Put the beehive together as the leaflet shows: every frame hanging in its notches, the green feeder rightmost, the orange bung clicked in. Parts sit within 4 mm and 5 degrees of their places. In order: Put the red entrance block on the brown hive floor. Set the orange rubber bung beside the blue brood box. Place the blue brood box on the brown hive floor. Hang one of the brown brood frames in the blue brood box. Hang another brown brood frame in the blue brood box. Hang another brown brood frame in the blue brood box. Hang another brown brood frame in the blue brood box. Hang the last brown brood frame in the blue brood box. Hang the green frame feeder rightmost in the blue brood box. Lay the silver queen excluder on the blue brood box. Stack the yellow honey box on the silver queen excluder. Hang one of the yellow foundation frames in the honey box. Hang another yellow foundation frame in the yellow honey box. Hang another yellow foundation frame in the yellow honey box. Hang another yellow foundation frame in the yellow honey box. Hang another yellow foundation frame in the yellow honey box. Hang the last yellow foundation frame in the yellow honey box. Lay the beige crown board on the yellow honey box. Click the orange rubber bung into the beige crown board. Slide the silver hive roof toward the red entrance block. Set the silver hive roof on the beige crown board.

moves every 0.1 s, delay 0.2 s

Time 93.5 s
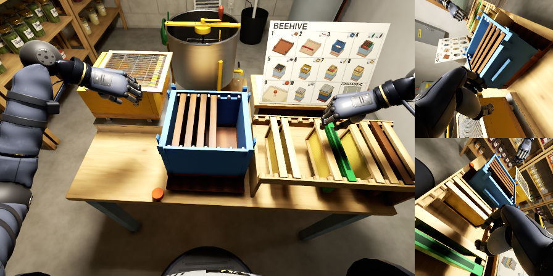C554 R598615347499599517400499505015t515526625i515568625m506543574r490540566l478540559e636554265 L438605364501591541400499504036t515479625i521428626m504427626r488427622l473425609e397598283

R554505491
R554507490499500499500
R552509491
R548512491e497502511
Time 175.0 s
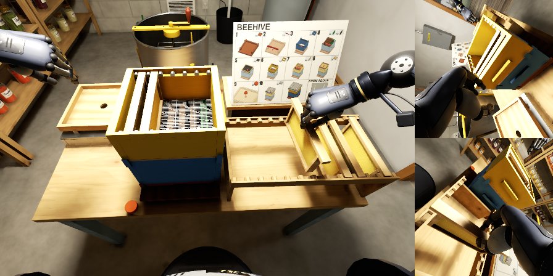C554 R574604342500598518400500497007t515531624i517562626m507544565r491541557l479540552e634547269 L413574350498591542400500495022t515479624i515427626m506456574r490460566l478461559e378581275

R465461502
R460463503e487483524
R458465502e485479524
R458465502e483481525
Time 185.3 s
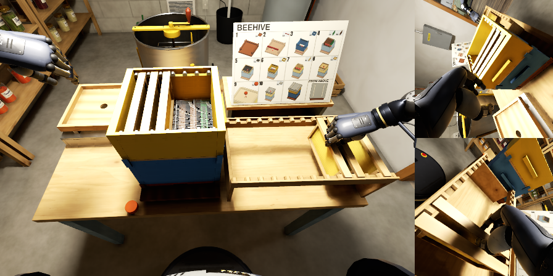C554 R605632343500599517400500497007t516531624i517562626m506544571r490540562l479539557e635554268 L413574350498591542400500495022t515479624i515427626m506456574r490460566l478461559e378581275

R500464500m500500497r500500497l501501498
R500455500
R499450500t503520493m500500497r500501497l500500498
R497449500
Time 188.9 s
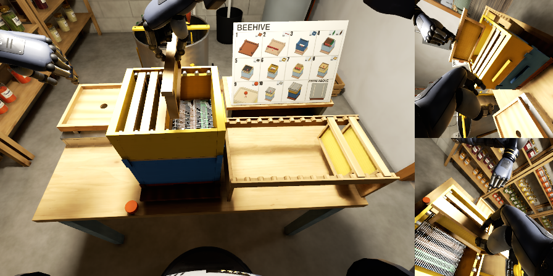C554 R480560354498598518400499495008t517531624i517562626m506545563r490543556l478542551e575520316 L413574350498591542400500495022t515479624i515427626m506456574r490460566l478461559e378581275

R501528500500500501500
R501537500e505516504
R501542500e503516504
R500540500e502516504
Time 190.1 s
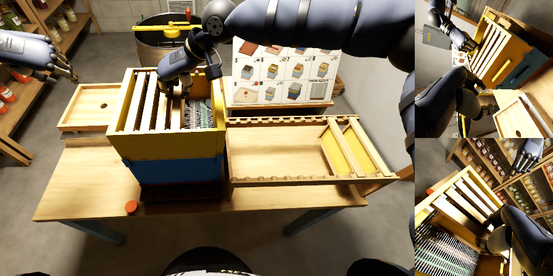C554 R480589354498598518400498495008t517531624i517562626m506545563r490543556l478542551e578532319 L413574350498591542400500495022t515479624i515427626m506456574r490460566l478461559e378581275

hold
hold
Rt501510497i500489497
R501499500499500500500t499500500i500499500
Rt500499500i500501500
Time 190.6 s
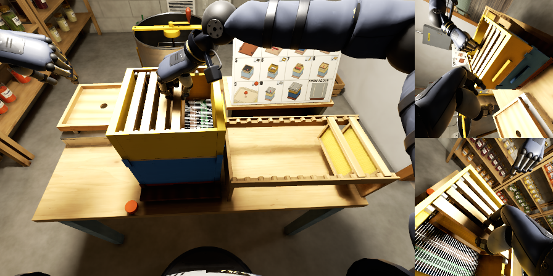C554 R480590354498598518400498495008t517531624i517562626m506545563r490543556l478542551e578533319 L413574350498591542400500495022t515479624i515427626m506456574r490460566l478461559e378581275

R501499500501500500500t501497500i501502500
R501497500t501497500i501503500
R502494500t500497500
R505488499t500499500i500502500
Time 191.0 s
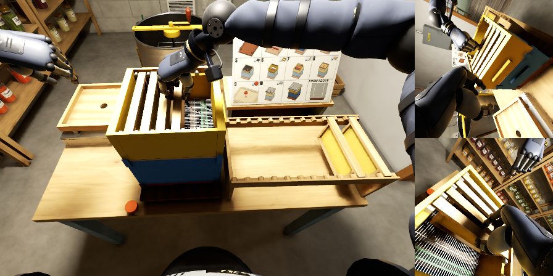C554 R480589354498598518400498495012t517528624i517565626m506545563r490543556l478542551e578533319 L413574350498591542400500495022t515479624i515427626m506456574r490460566l478461559e378581275

R511483499i499502500m500500502r500499501l500499501
R523483500t499500500i498501499m500499506r500497503l501498503e519492492
R535485499m500498507r500498506l500498505e529494488
R547489499m500499507e538500484
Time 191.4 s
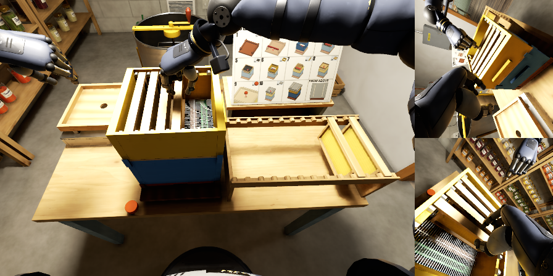C554 R484584354498598518400498495015t517527624i517568626m506545564r490542556l478541551e581531318 L413574350498591542400500495022t515479624i515427626m506456574r490460566l478461559e378581275

R553492498t499500500m500500505r500500503e542504481
R555497497r500501504l501500502e542507478
R555502495m500500502r500500504e541509475
R554507492i499499500m500500502r500501503l501500502e539511473
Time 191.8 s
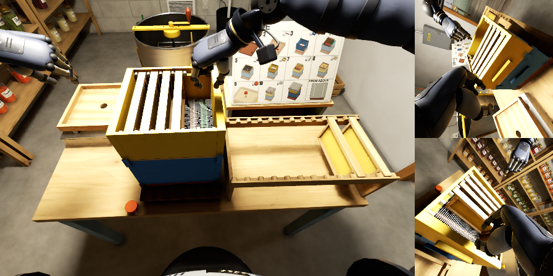C554 R504579353497598519400498495014t516526624i516568625m506543572r490540562l478539556e596530311 L413574350498591542400500495022t515479624i515427626m506456574r490460566l478461559e378581275

R552511490499500499500r500500502l500500502e537512471
R552514488e535514469
R552515488e532513467
R552515488e529511465
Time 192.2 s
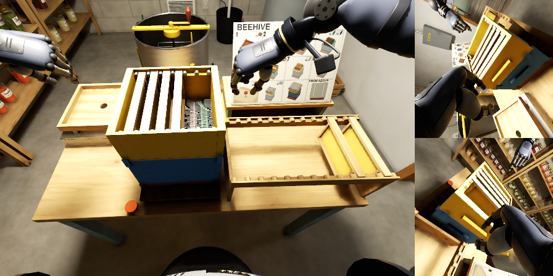C554 R528583350498598518400498495014t515526624i515568625m506543574r490541566l479539559e614535299 L413574350498591542400500495022t515479624i515427626m506456574r490460566l478461559e378581275

R552514488499501499500
R552515489
R551518491
R550522494
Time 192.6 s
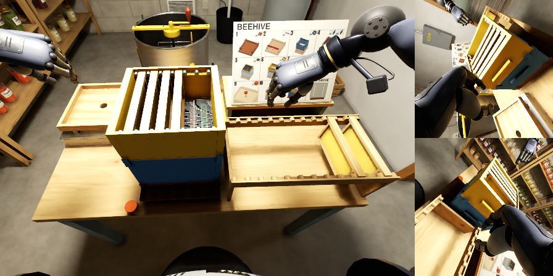C554 R551589344498598518400499496014t515526624i515567625m506543574r490540566l478539559e627540283 L413574350498591542400500495022t515479624i515427626m506456574r490460566l478461559e378581275

R549525498
R548527501
R547528502e505505484
R547529502e504503488
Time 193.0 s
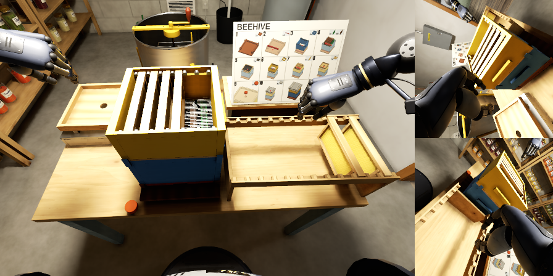C554 R573599342498598518400499496014t515526624i515567625m506543574r490540566l478539559e634546270 L413574350498590542400500495022t515479624i515427626m506456574r490460566l478461559e378581275

R547529502
R547529502500501499500
R547529502
R544527502500500499500
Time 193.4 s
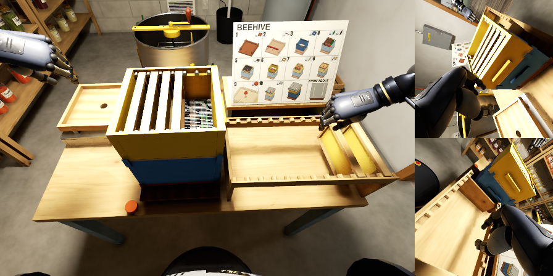C554 R593612343498598517400499496014t515526624i515567625m506543574r490540566l478539559e636549265 L413574350498590543400500495022t515479624i515427626m506456574r490460566l478461559e378581275

R539524502
R529517501
R518511500
R508505501
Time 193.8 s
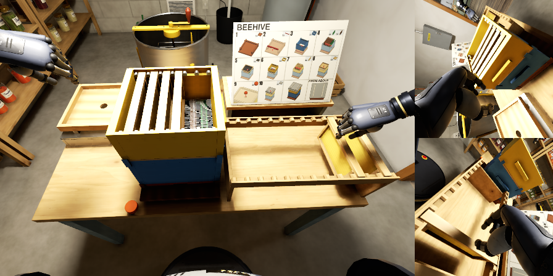C554 R612623344499598517400499497014t515526624i515567625m506543574r490540566l478539559e636552265 L413574350498591542400500495022t515479624i515427626m506456574r490460566l478461559e378581275

hold
hold
hold
R500503499
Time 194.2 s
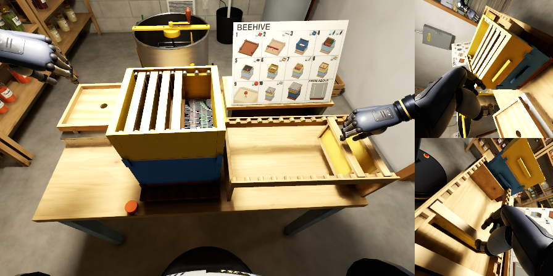C554 R615625344499598518400500497014t515526624i515567625m506543574r490540566l478539559e635553266 L413574350498591542400500495022t515479624i515427626m506456574r490460566l478461559e378581275

R500506499
R500510499
R500512499t499504500i500495500
R500511499t500505500
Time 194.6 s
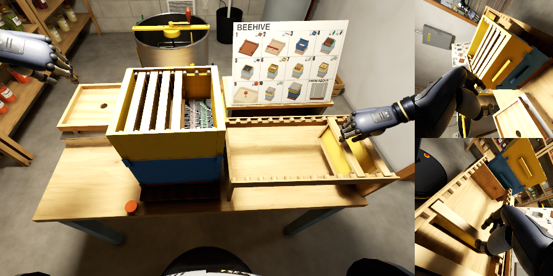C554 R615627344499598517400500497014t515526624i515567625m506543574r490540566l478539559e635553267 L413574350498591542400500495022t515479624i515427626m506456574r490460566l478461559e378581275

R500509499t500505500i501494500
R500506500t500505500i500499500
Rt500506498i501492498r500500499
Rt501514496i502485495m500500497r500500497l501500498
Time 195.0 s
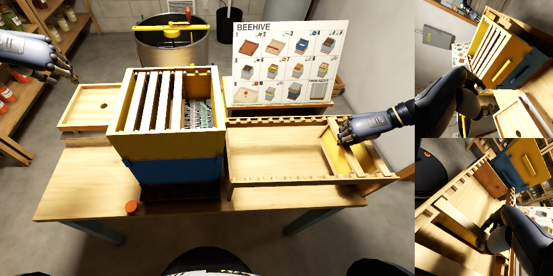C554 R615632343499598517400500497009t515530625i515564626m506543574r490540566l478539559e635554267 L413574350498591542400500495022t515479624i515427626m506456574r490460566l478461559e378581275

Rt502519493i503479492
R500498500m500500497r500500497l501501497
R500494500500500499500t502520493i503480493m500500497r500500497e501495500
R500485500m500500497l500500498e502491497
R500475500m500500497r500500497l500500498
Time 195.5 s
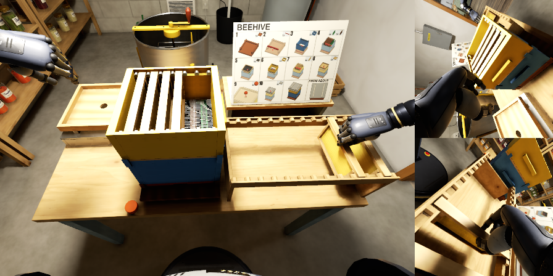C554 R615632343499598517400500497007t515531624i515562625m506543571r490540563l479540557e635555268 L413574350498591542400500495022t515479624i515427626m506456574r490460566l478461559e378581275

R500464499
R500455499m500500497r500501497l500501498
R499449500
R496448501m500500497r500501497l500501498
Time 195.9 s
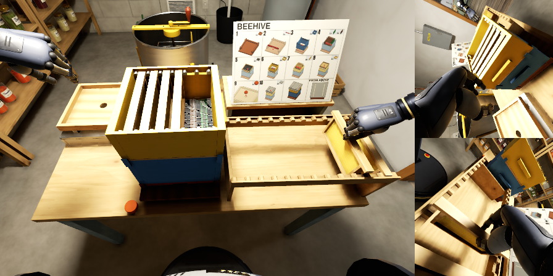C554 R615621343500598518400501497007t515531624i515562625m506544568r490540560l479540554e636550265 L413573350498591542400500495022t515479624i515427626m506456574r490460566l478461559e378580275

R489451501
R481454501m500501498r500501498l500501498
R471459502
R463463502
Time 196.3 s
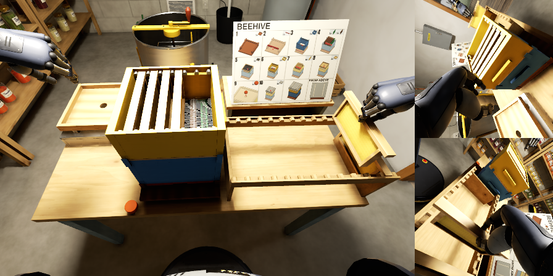C554 R613599344500598518400501497007t515531624i515562625m506544565r490541557l478541552e637547262 L413573350498591542400500495022t515479624i515427626m506456574r490460566l478461559e378580275

R459464502e497489508
R458465503
R458465503
R458466502
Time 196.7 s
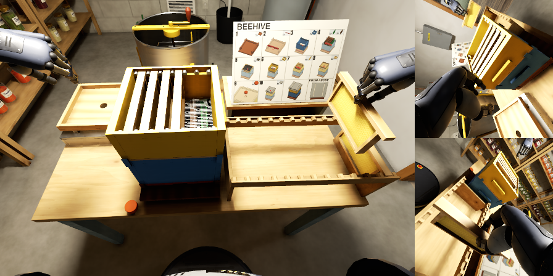C554 R598582344500598518400501497007t515531624i515562625m506545564r490542556l478542551e636544264 L413574350498591542400500495022t515479624i515427626m506456574r490460566l478461559e378581275

R457466502
R457467503
R455473503e488482520
R452481504
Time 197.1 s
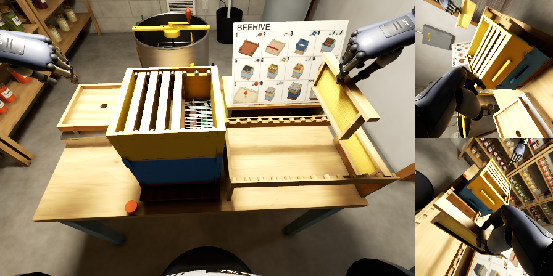C554 R580568346500598517400501497007t515531624i515562625m506545564r490542556l478542551e633540272 L413574350498591542400500495022t515479624i515427626m506456574r490460566l478461559e378581275

R450489505
R448496505
R446500505
R445501505e477488526
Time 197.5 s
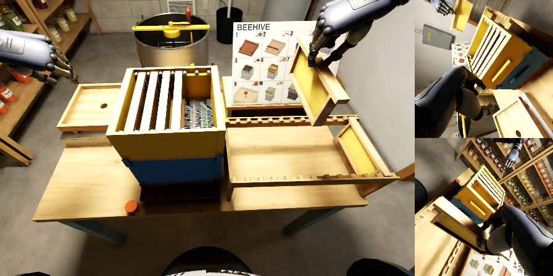C554 R559559348501599517400501497007t515531624i515562625m506545564r490542556l478542551e626533282 L413574350498591542400500495022t515479624i515427626m506456574r490460566l478461559e378581275

R446501505e474486526
R446500505e472488526
R446500505500499501500e468490527
R446501506e466490525
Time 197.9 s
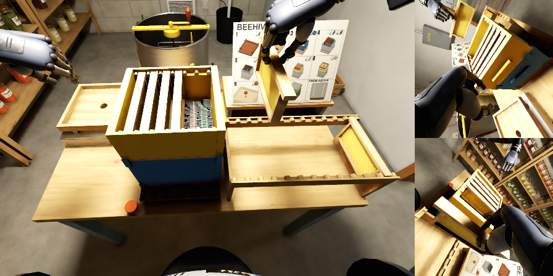C554 R535559350501599517400501497007t515531624i515562625m506545564r490542556l478542551e616528294 L413574350498591542400500495022t515479624i515427626m506456574r490460566l478461559e378581275

R446501506e463490524
R447501505e461491522
R450501504e462493519
R455500504501499500500e464495516
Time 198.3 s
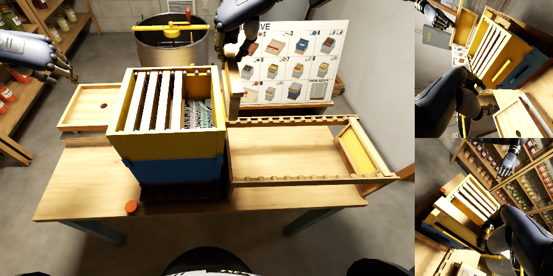C554 R511560352500599516400501496007t515531624i515563625m506545564r490542556l478542551e600523306 L413574350498591542400500495022t515479624i515427626m506456574r490460566l478461559e378581275

R466500503e472496511
R478500502
R490500501
hold
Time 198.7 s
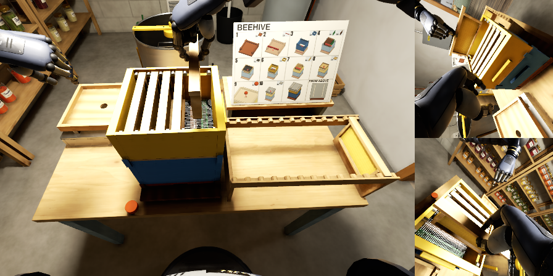C554 R492560354500599517400501495007t515531624i515563625m506545564r490542556l478542551e585521313 L413574350498591542400500495022t515479624i515427626m506456574r490460566l478461559e379581275

R501499500
R501499500
R500501500500500501500
R501507499
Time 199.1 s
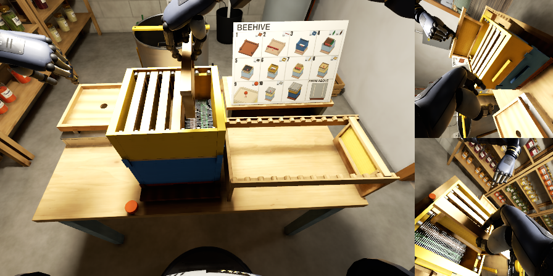C554 R489560354500599517400501495007t515531624i515563625m506545564r490542556l478542551e582521314 L413574350498591542400500495022t515479624i515427626m506456574r490460566l478461559e378581275

R502514499500500502500
R502526499
R502537499500500502500e506516503
R500542499e505517503
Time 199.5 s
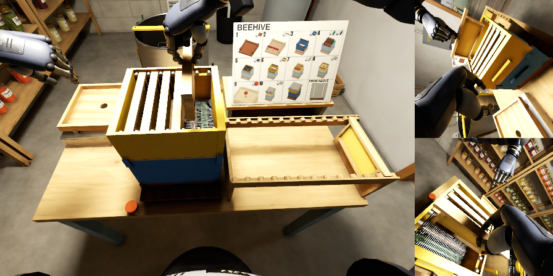C554 R489563354498599517400499495007t515531624i515563625m506545564r490542556l478542551e584523314 L413574350498591542400500495022t515479624i515427626m506456574r490460566l478461559e378581275

R500540500e502517504
R500531500
R500522500
R501515499
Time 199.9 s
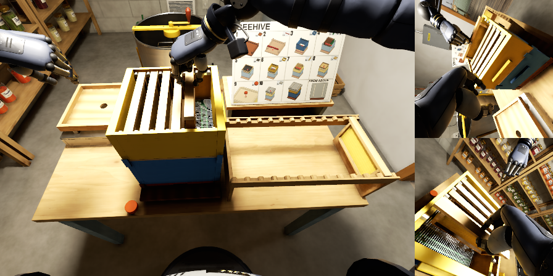C554 R489580354497599517400498495007t515531624i515563625m506545564r490542556l478542551e586530315 L413574350498591542400500495022t515479624i515427626m506456574r490460566l478461559e378581275

R501511499
R500508500
R500506500
hold
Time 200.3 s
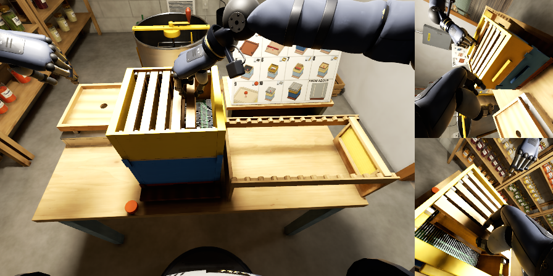C554 R490588354497599517400498495007t515531624i515563625m506545564r490542556l478542551e586534316 L413574350498591542400500495022t515479624i515427626m506456574r490460566l478461559e378581275

hold
hold
R500500500t501510497i502489497
R500500500499500500500t501500500i500499500
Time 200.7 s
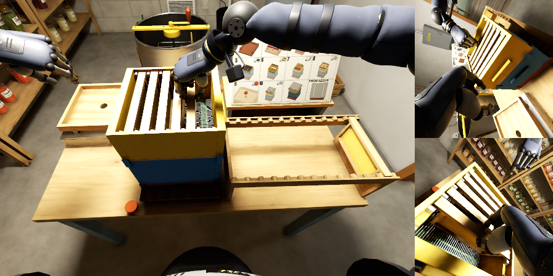C554 R489590354497599517400498495007t515531624i515563625m506545564r490542556l478542551e586535316 L413574350498591542400500495022t515479624i515427626m506456574r490460566l478461559e378581275

Rt500498500i500501500
R501499500501500500500t500497500i500503500
R501497500t500497500i500503500
R501494500
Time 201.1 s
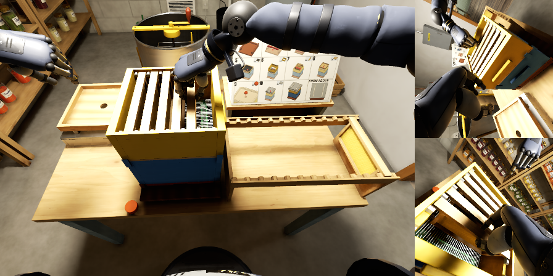C554 R489590354497599516400498495010t515529624i515564626m506545564r490542556l478542551e586535317 L413574350498591542400500495022t515479624i515427626m506456574r490460566l478461559e378581275

R504489499t500499500i500502500m500500501
R510485498m500499505r500498503l500499501e508491495
R520483495m500499504r500498506l501498505e516490491
R530484493t500499500m500497505r500499505l500498504e526494486
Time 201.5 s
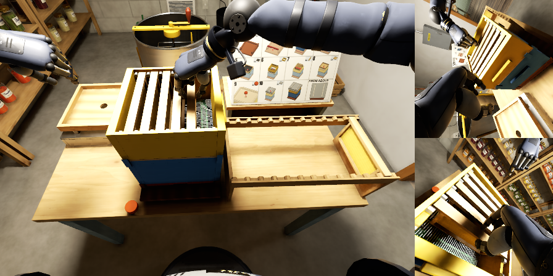C554 R490587354497598517400498495014t515527624i515567626m506545564r490542556l478542551e587534316 L413574350498591542400500495022t515479624i515427626m506456574r490460566l478461559e378581275

R541487492m500498504r500500503l501498506e534498481
R550492491500500499500m500499504r500501504
R554497492l501500504
R554502494m500501502l500500502
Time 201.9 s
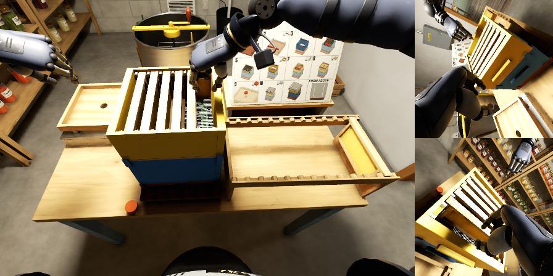C554 R503581352497598518400498495013t515527624i515568626m507542570r490540561l478539556e598531310 L413574350498591542400500495022t515479624i515427626m506456574r490460566l478461559e378581275

R554507497r500500502e534511472
R554510499499500499500m500501502e531511471
R555512499r500499501e527510471
R555513499
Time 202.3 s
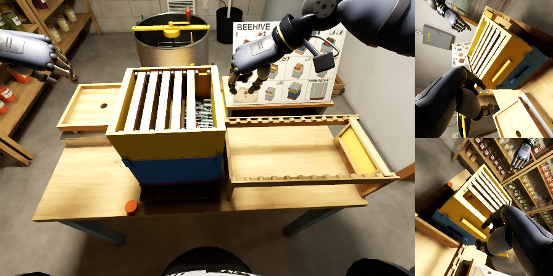C554 R526581349497598518400498495014t515526624i515568626m507542572r490541565l479539559e615535298 L413574350498591542400500495022t515479624i515427626m506456574r490460566l478461559e378581275

R554512500500501499500
R554512500
R554513500
R553514500500500499500e513506476
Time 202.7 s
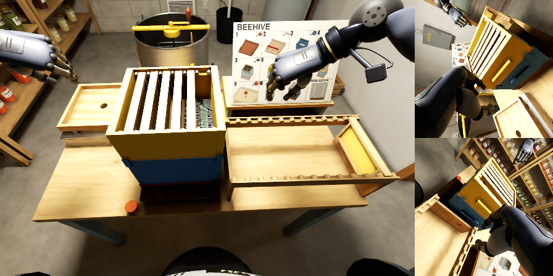C554 R550586349498598518400499495014t515526624i515568626m507543574r490540566l479539559e626541285 L413574350498591542400500495022t515479624i515427626m506456574r490460566l478461559e378581275

R553515500
R552518499
R550522498499501499500
R549525497
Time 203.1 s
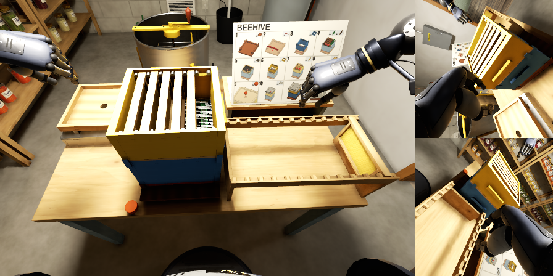C554 R574593349498598518400499496014t515526624i515568626m507543574r490540566l479539559e632545274 L413574350498591542400500495022t515479624i515427626m506456574r490460566l478461559e378581275

R549526497500500499500
R549527497
R549527497
R548527497
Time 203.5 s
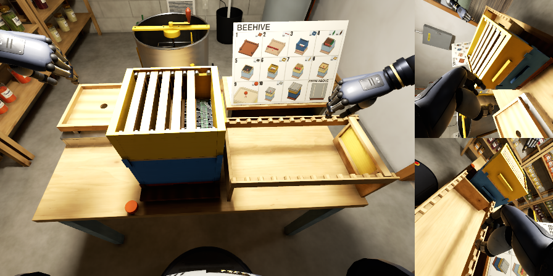C554 R596603347499598518400500496014t515526624i515568626m507543574r490540566l479539559e635549267 L413574350498591542400500495022t515479624i515427626m506456574r490460566l478461559e378581275

R548527497e499503504
R547526498e498502508
R542523498
R536520498
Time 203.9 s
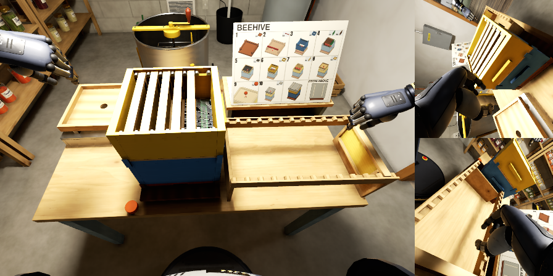C554 R617616346499598518400500496014t515526624i515568626m507543574r490540566l479539559e635551266 L413575350498591542400500495022t515479624i515427626m506456574r490460566l478461559e378581275

R526515498
R517509499
R507504500
hold
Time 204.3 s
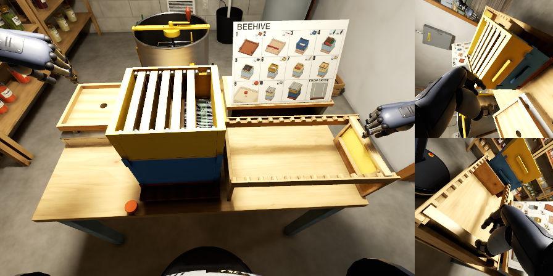C554 R633623345499598518400500496014t515526624i515568626m507543574r490540566l479539559e633553271 L413574350498591542400500495022t515479624i515427626m506456574r490460566l478461559e378580275

R500500499
hold
hold
hold
